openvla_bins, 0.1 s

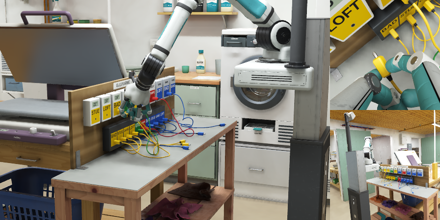R -147 16 2035, -42 71 57, 76 62 -21, 39, tips 0 28 101, 12 -2 143, 16 22 108, -16 22 108, -12 -2 143. Base. Camera 562, 0 -98 -18

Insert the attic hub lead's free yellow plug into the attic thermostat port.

120 127 131 130 123 126 62 128 128 128 128 128 128 128 128 128 128 128 128 128 128 128 128 128 128
